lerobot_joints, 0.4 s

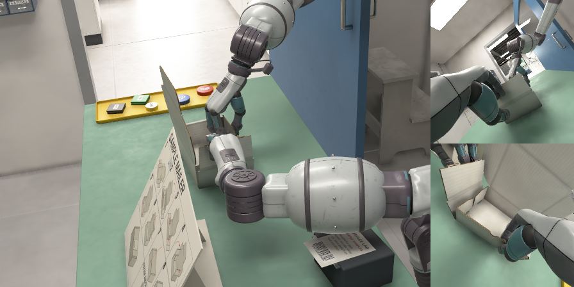R joints 48 58 -58 114 41 -71 52, 591 -265 908, -16 0 -99, 99 2 -16, 0, tips 21 52 151, 27 70 153, 7 69 152. L joints 52 25 -50 68 129 -64 -88, 697 -41 960, -5 -70 -71, 3 71 -70, 37, tips 21 -29 153, 30 -87 154, 6 -87 154. Torso joints 566. Base. Camera 1037 1036 1675, -25 -83 -50, -94 34 -9
{"right_j1.pos": 47.6, "right_j2.pos": 57.7, "right_j3.pos": -58.3, "right_j4.pos": 113.7, "right_j5.pos": 41.4, "right_j6.pos": -70.5, "right_j7.pos": 52.0, "right_grip.pos": 0, "right_thumb_x.pos": 21.1, "right_thumb_y.pos": 51.7, "right_thumb_z.pos": 150.7, "right_index_x.pos": 26.6, "right_index_y.pos": 69.7, "right_index_z.pos": 153.1, "right_middle_x.pos": 6.5, "right_middle_y.pos": 69.1, "right_middle_z.pos": 152.2, "left_j1.pos": 52.1, "left_j2.pos": 24.7, "left_j3.pos": -50.0, "left_j4.pos": 67.8, "left_j5.pos": 128.7, "left_j6.pos": -64.2, "left_j7.pos": -87.6, "left_grip.pos": 31, "left_thumb_x.pos": 21.3, "left_thumb_y.pos": -29.4, "left_thumb_z.pos": 153.1, "left_index_x.pos": 29.8, "left_index_y.pos": -86.8, "left_index_z.pos": 154.3, "left_middle_x.pos": 6.0, "left_middle_y.pos": -86.7, "left_middle_z.pos": 154.1, "t1.pos": 566.1, "forward.pos": 0.0, "left.pos": 0.0, "turn_left.pos": 0.0}

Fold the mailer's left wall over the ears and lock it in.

{"right_j1.pos": 47.7, "right_j2.pos": 57.8, "right_j3.pos": -58.3, "right_j4.pos": 113.7, "right_j5.pos": 41.6, "right_j6.pos": -70.5, "right_j7.pos": 51.9, "right_grip.pos": 0, "right_thumb_x.pos": 25.3, "right_thumb_y.pos": 78.5, "right_thumb_z.pos": 138.1, "right_index_x.pos": 28.9, "right_index_y.pos": 49.2, "right_index_z.pos": 144.2, "right_middle_x.pos": 6.5, "right_middle_y.pos": 64.0, "right_middle_z.pos": 151.1, "left_j1.pos": 52.9, "left_j2.pos": 22.2, "left_j3.pos": -51.2, "left_j4.pos": 69.0, "left_j5.pos": 127.1, "left_j6.pos": -60.9, "left_j7.pos": -85.5, "left_grip.pos": 31, "left_thumb_x.pos": 21.4, "left_thumb_y.pos": -29.9, "left_thumb_z.pos": 153.1, "left_index_x.pos": 30.3, "left_index_y.pos": -87.1, "left_index_z.pos": 154.2, "left_middle_x.pos": 5.0, "left_middle_y.pos": -86.7, "left_middle_z.pos": 155.1, "t1.pos": 565.6, "forward.pos": 0.0, "left.pos": 0.0, "turn_left.pos": 0.0}
